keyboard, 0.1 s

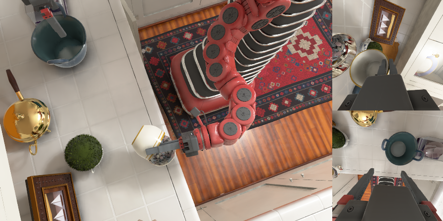R -293 648 416, 0 100 0, -34 0 94, 80. L -39 773 68, -97 9 -21, 0 -92 -40, 8. Camera 963, 1 97 24, 100 -1 0

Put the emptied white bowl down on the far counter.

L> a10 f1 w9 k3 l3 x8
